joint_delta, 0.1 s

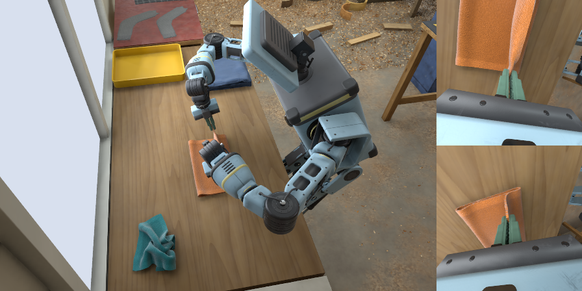R joints 115 39 -87 110 -74 85 -19, 419 -112 105, -26 21 -94, -96 -2 26, 3. L joints 119 45 -92 112 -72 82 -22, 422 151 105, -25 -22 -94, -96 -2 26, 4. Torso joints 381. Base. Camera 602 941 1198, -13 -65 -75, -98 20 0

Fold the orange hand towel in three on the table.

R498497500490504502493499 L499496500490504504495499 B500500500
